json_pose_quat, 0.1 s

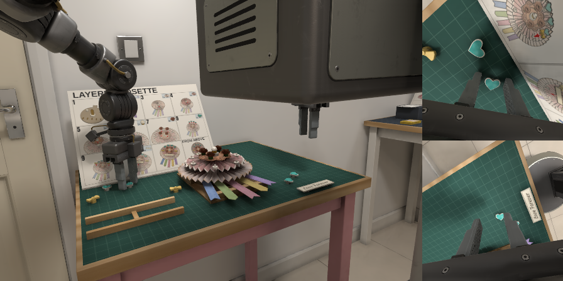R 378 -247 122, 0 0 -100, -97 23 0, 38. L 556 226 15, 0 0 -100, 70 -71 0, 38. Base. Camera -167 301 279, 89 -41 -22, -43 -90 -5
{"right": {"position": [0.378, -0.247, 0.122], "rotation": [0.001, -0.621, 0.784, -0.001], "gripper": 0.038}, "left": {"position": [0.556, 0.226, 0.015], "rotation": [0.002, 0.925, 0.381, -0.001], "gripper": 0.038}, "base": [0.000, 0.000, 0.000]}

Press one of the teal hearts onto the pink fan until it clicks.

{"right": {"position": [0.378, -0.246, 0.122]}, "left": {"position": [0.556, 0.227, 0.015], "rotation": [0.002, 0.924, 0.381, 0.000]}}
